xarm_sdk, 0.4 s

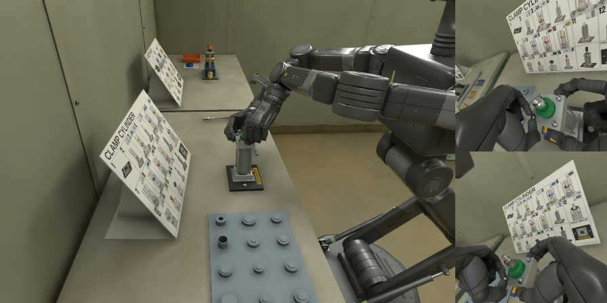R 545 -61 146, 1 94 -34, 100 -1 0, 52, tips 15 12 124, 24 79 126, 6 79 125, -10 43 56, -22 42 51. L 519 -8 149, 0 1 -100, -75 -66 -1, 0, tips 19 -36 105, 18 -60 109, 7 -43 70, -10 -41 62, -21 -40 56. Base. Camera 683 778 614, -9 -85 -53, -100 9 2
right.set_servo_cartesian([545.3, -60.7, 146.2, -179.6, -69.9, 89.0])
right.set_gripper_position(458)
right.move_thumb(15.4, 12.1, 124.2)
right.move_index(23.9, 78.7, 125.5)
right.move_middle(6.4, 78.9, 125.5)
right.move_ring(-10.3, 42.9, 55.8)
right.move_little(-21.8, 41.5, 50.8)
left.set_servo_cartesian([519.0, -8.3, 148.7, -179.6, 0.2, -48.7])
left.set_gripper_position(4)
left.move_thumb(19.2, -36.0, 105.1)
left.move_index(17.9, -59.8, 108.7)
left.move_middle(6.7, -43.2, 70.2)
left.move_ring(-9.6, -40.6, 62.1)
left.move_little(-21.1, -39.6, 56.1)
base.move(0.0, 0.0, 0.0)

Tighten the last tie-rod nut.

right.set_servo_cartesian([543.9, -58.2, 146.4, -179.5, -70.0, 89.3])
right.set_gripper_position(325)
right.move_thumb(19.4, 48.1, 115.2)
right.move_index(22.3, 58.6, 121.6)
right.move_middle(5.4, 60.1, 120.1)
right.move_ring(-10.5, 43.3, 55.6)
right.move_little(-21.2, 40.7, 51.2)
left.set_servo_cartesian([521.5, -10.4, 147.9, -179.8, -0.2, -74.4])
left.set_gripper_position(0)
left.move_thumb(19.1, -40.2, 104.0)
left.move_index(19.1, -54.8, 106.4)
left.move_middle(6.7, -43.2, 69.3)
left.move_ring(-9.5, -40.6, 61.6)
left.move_little(-20.2, -40.4, 55.0)
base.move(-0.1, 0.0, 0.0)
